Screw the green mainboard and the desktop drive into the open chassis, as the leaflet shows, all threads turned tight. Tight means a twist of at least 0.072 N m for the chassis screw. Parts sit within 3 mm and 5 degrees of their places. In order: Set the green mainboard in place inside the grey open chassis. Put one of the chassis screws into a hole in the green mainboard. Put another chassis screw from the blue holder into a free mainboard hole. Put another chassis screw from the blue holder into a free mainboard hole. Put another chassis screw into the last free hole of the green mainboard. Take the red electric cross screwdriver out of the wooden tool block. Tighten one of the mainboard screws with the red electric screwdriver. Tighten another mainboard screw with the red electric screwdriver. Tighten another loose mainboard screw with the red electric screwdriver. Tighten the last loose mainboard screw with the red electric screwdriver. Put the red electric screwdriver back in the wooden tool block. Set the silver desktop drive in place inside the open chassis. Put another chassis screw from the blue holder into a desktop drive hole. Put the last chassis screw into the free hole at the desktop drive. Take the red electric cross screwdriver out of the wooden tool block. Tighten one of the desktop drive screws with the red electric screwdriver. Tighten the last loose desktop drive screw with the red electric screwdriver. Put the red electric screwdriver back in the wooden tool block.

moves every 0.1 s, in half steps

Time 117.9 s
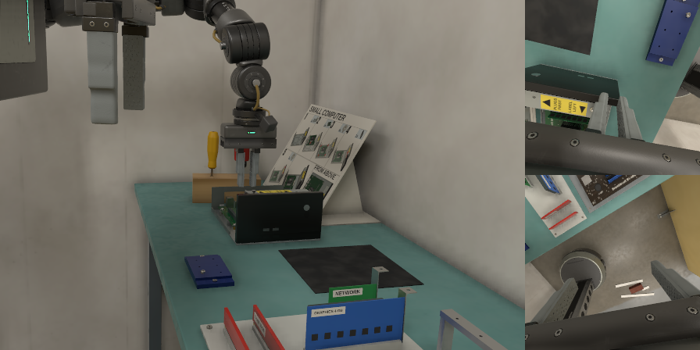C513 R464518373500600500503500400110e408424354 L490571525500600499404500472015e462470571

L460538395
L462546397
L463550403
L462552401
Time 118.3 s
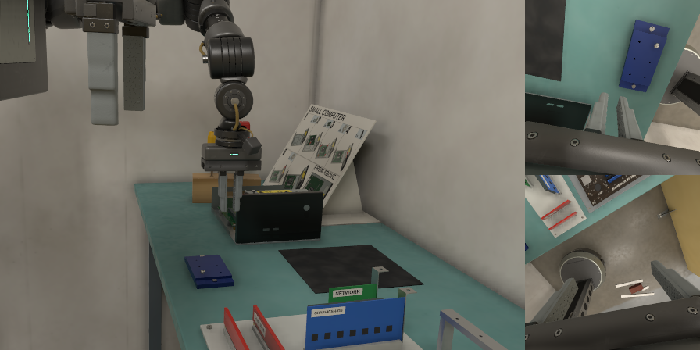C513 R464518373500600500503500400110e408424354 L482580505500600500404500472015e465478554

L462550401
L465548403
L465546411
L476534436
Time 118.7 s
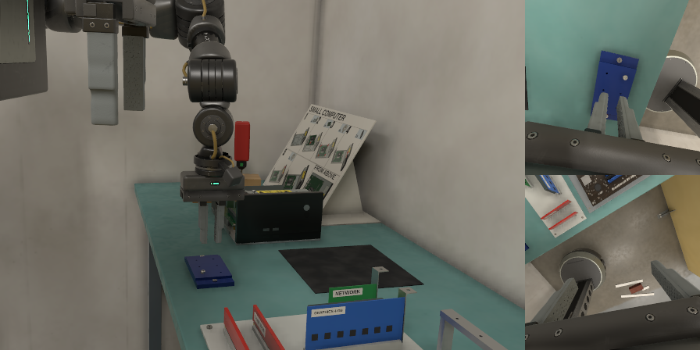C513 R464518372500600500503500400110e408424354 L475590486500600500404500472015e463487536

L484520463
L494508484
hold
hold
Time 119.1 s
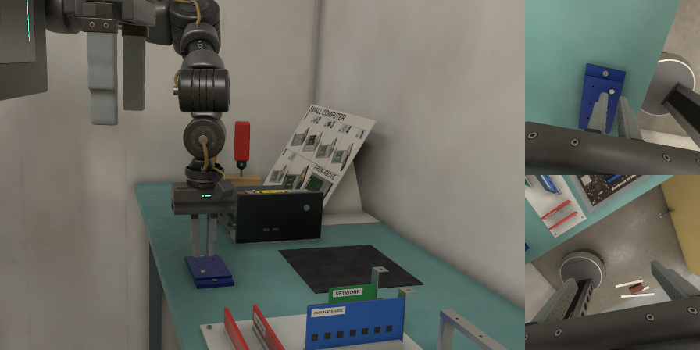C513 R464518373500600500503500400110e408424354 L473593480500600500404500472015e462490531

hold
hold
L500510502
L500520502
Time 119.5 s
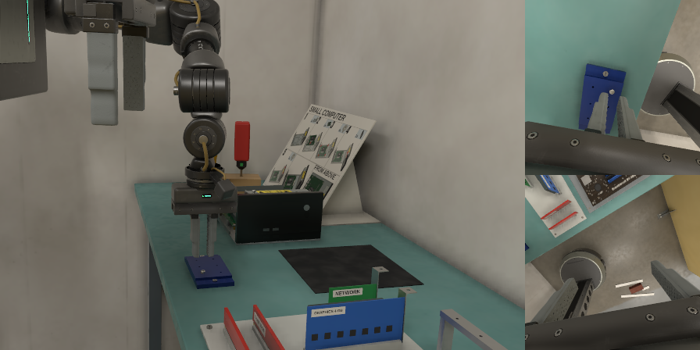C513 R464518372500600500503500400110e408424354 L473593480500600500404500472015e462490531

L500534502
L502536500
L500530500
L500518500
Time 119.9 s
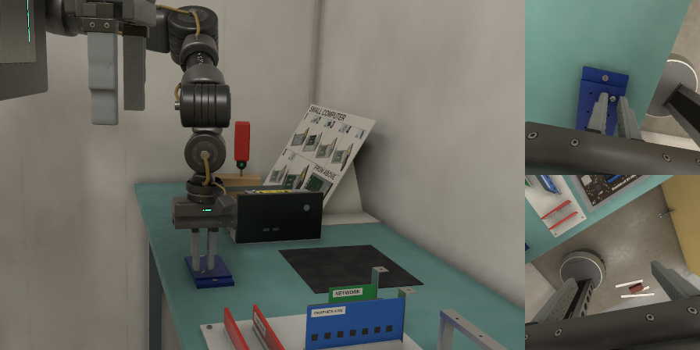C513 R464518373500600500503500400110e408424354 L473600481500600500404500472015e461495530

hold
L500504502
hold
L500502500500500500485
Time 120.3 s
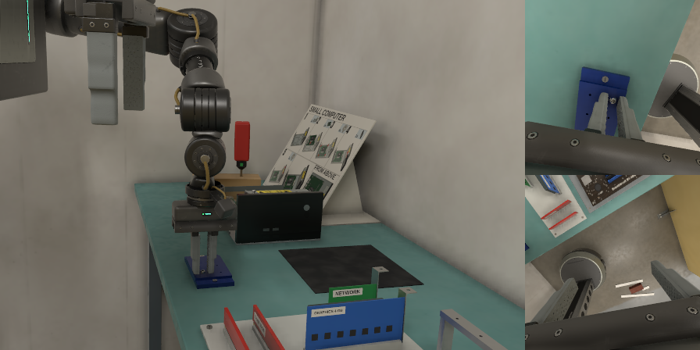C513 R464518373500600500503500400110e408424354 L473601481500600500404500472015e461496530

hold
hold
hold
hold
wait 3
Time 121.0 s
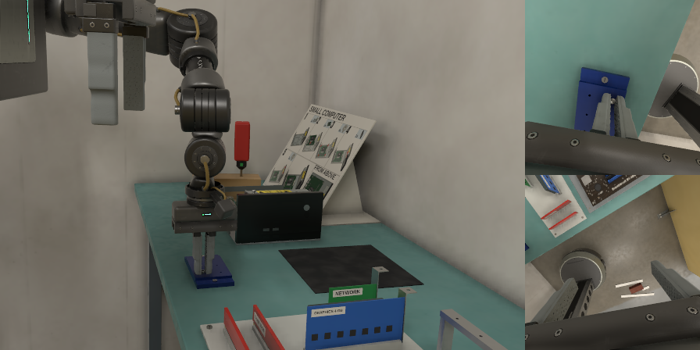C513 R464518373500600500503500400110e408424354 L473601481500600500404500472008e461496530

L500492500
L500482502
L505464508e507468511
L512450519e510454523
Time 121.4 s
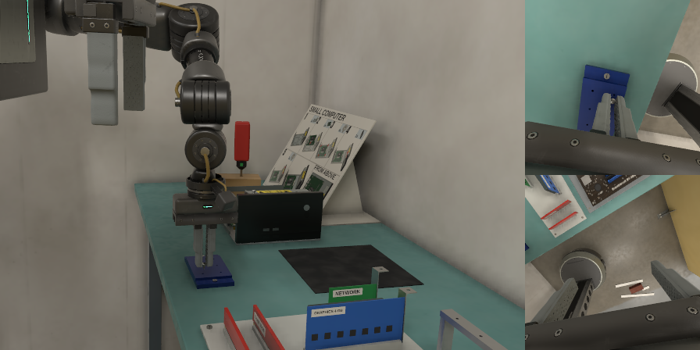C513 R464518372500600500503500400110e408424354 L474596482500600500404500472008e461494531

L530446543
L545450568
L556456583
L561456587
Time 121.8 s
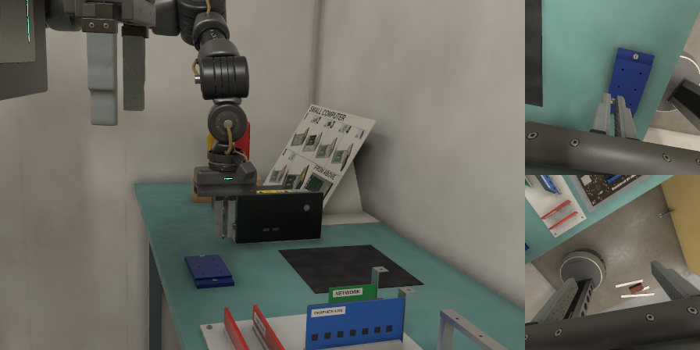C513 R464518373500600500503500400110e408424354 L483586495500600499404500472008e464484542

L561458589
L561458589
L561458589
L563456588
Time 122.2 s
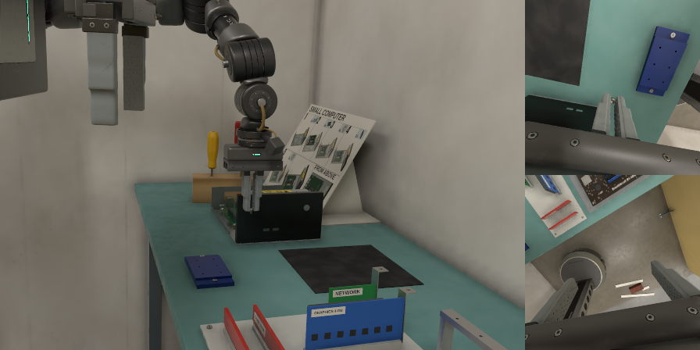C513 R464518372500600500503500400110e408424354 L495578512500600499404500473008e465477555

L563458590
L563460590
L561466591
L563472590e496494524
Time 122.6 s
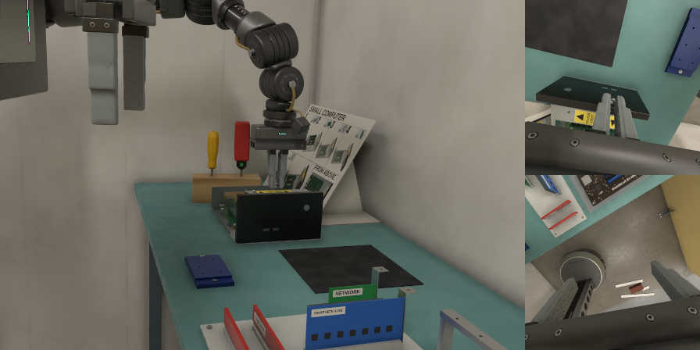C513 R464518373500600500503500400110e408424354 L508570531500600499404500472008e464472563

L561482591e498508518
L556490581e501516510
L542494562e500520502
L526498536e502516500
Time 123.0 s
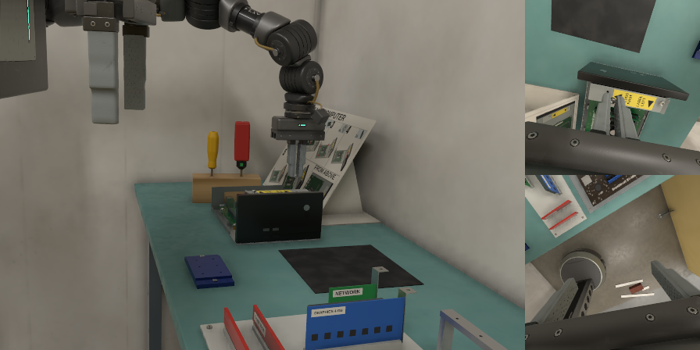C513 R464517373500600500503500400110e408424354 L518568544500600499404499472008e464474566

L509500515
hold
L500498500
hold
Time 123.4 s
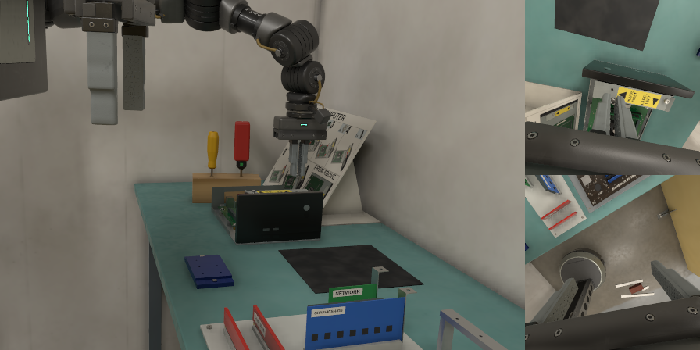C513 R464518372500600500503500400110e408424354 L519568546500600500404500472008e464475566

hold
hold
L500510500
L500522500
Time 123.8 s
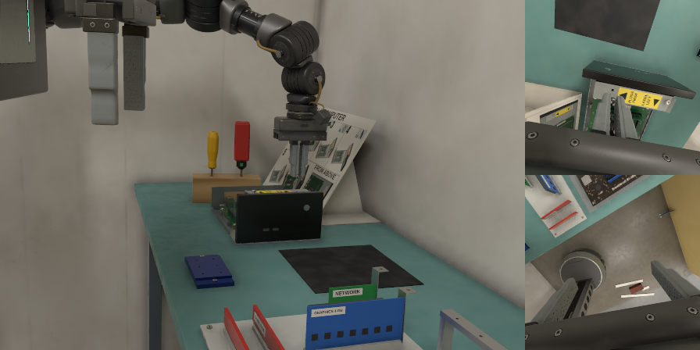C513 R464518373500600500503500400110e408424354 L519569546500600499404500472008e464475565

L500532500
L500536500
L500530500
L500522500
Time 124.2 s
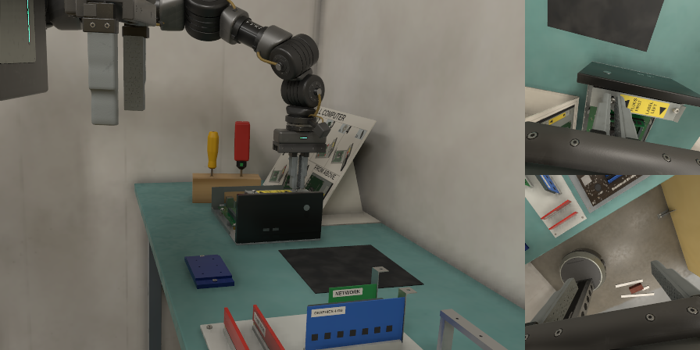C513 R464518373500600500503500400110e408424354 L519576546500600500404500472008e464480564

L500512500
L500508500
hold
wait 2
L500502500500500500510
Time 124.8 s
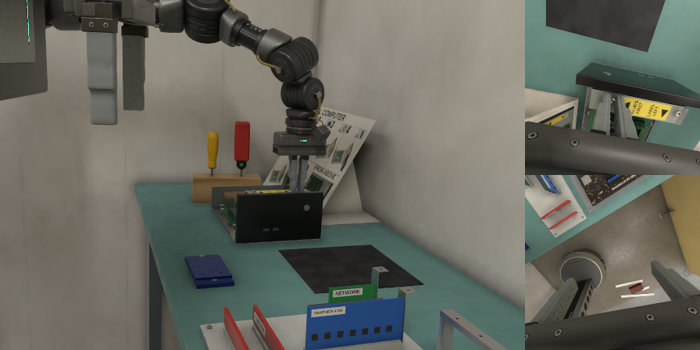C513 R464518373500600500503500400110e408424354 L519577546500600499404500472008e464481563

L500502500500500500507
hold
hold
hold
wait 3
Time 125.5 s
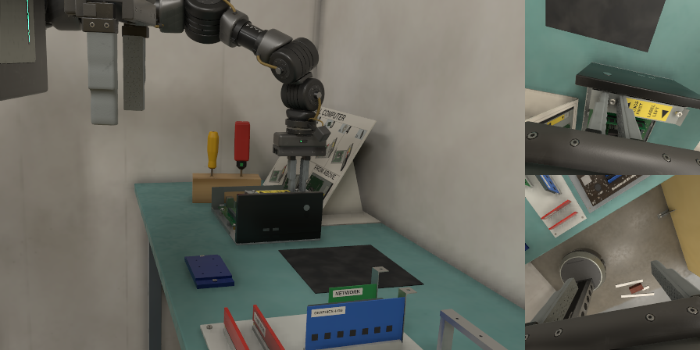C513 R464518373500600500503500400110e408424354 L519577546500600500404500472015e464482563

L500492500
L498480502
L493462515500494500500
L487452529500484500503
